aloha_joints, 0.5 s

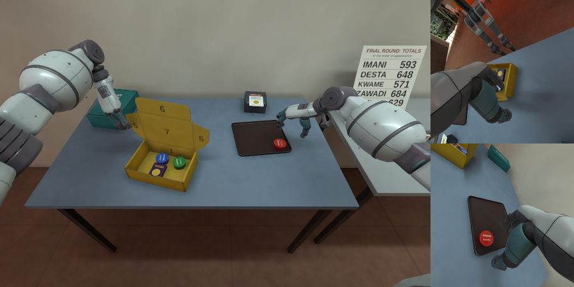R joints 43 54 -32 81 75 -56 -42, 736 -468 114, 12 -13 -98, 71 70 -1, 81, tips 21 7 153, 30 108 155, 5 108 155. L joints 83 21 -60 37 83 -105 -152, 848 250 196, 28 -13 -95, 92 32 23, 64, tips 21 -16 153, 30 -101 155, 6 -100 155. Torso joints 550. Base. Head -10 47. Camera 131 -13 750, 67 -12 -73, -17 -98 0
[1.446, 0.369, -1.052, 0.653, 1.455, -1.830, -2.651, 0.54, 0.021, -0.016, 0.153, 0.030, -0.101, 0.155, 0.006, -0.100, 0.155, 0.757, 0.946, -0.562, 1.422, 1.309, -0.973, -0.730, 0.68, 0.021, 0.007, 0.153, 0.030, 0.108, 0.155, 0.005, 0.108, 0.155, 0.550, 0.000, 0.000, 0.000, -0.175, 0.821]

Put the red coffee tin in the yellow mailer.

[1.445, 0.371, -1.052, 0.657, 1.455, -1.830, -2.648, 0.54, 0.021, -0.016, 0.153, 0.030, -0.101, 0.155, 0.006, -0.100, 0.155, 0.741, 0.876, -0.593, 1.387, 1.245, -0.920, -0.718, 0.63, 0.021, 0.010, 0.153, 0.030, 0.106, 0.155, 0.006, 0.106, 0.155, 0.550, 0.000, 0.000, 0.000, -0.175, 0.821]
